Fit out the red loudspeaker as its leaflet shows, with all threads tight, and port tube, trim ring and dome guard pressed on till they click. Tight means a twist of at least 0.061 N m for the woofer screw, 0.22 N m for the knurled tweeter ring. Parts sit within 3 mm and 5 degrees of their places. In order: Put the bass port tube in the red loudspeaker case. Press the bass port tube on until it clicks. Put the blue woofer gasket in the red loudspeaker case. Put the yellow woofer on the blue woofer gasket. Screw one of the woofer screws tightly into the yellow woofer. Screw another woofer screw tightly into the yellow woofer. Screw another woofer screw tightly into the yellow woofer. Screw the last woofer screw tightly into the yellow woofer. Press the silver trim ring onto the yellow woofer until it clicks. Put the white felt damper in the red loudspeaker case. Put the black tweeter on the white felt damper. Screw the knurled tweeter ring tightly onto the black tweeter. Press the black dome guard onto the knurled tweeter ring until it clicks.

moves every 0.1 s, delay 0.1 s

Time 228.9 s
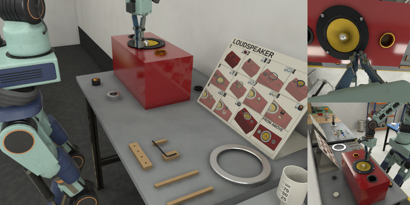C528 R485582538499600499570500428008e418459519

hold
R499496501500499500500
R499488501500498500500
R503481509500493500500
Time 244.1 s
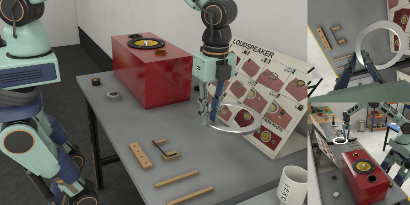C528 R539599421501600500591499540022e475488462

R479474543
R479477543e477472529
R479479545
R478480546501501501500
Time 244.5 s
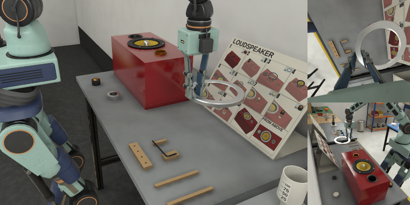C528 R529588440500600500591500541022e465473475

R478482546
R477484547
R477486547
R477487546
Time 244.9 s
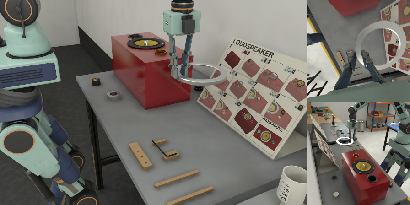C528 R520580460500600501592500540022e452463485

R478487547
R478488548
R477490549
R476491548
